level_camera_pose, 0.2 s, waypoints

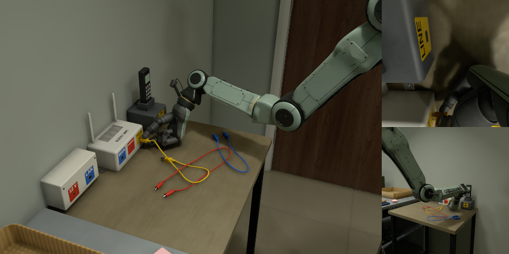R -147 785 1175, -85 18 -49, 21 98 -1, 0, tips 19 46 148, 22 69 150, 8 54 76, -13 52 68. Base. Camera 1608, 0 53 85, 100 0 0
R463696544415518451521598499000t500500500i500500500m500500500r500500500 B500500500

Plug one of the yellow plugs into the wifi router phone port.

R461696544415518451521598499000t508535483i507461479
